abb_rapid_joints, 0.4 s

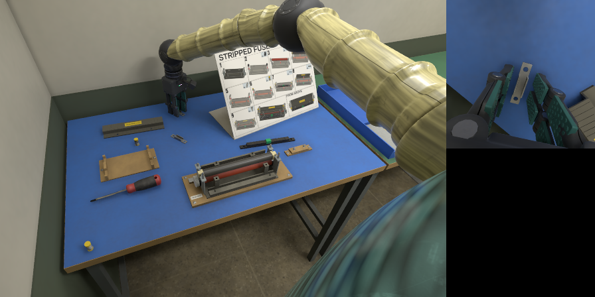R joints 93 26 49 50 -60 -63 1, 979 -338 20, 0 0 -100, -26 97 0, 32. Torso joints 703. Base. Camera 174 101 671, 55 -47 -69, -63 -78 3
MoveAbsJ [93.4,26.0,48.8,50.3,-59.6,-62.6,0.6], vmax, fine, tool0;
g_MoveTo 32.4;
Set_torso [702.7];
Set_base [0.0,0.0,0.0];

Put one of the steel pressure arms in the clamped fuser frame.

MoveAbsJ [93.4,26.0,48.8,50.2,-59.6,-62.7,0.5], vmax, fine, tool0;
g_MoveTo 8.4;
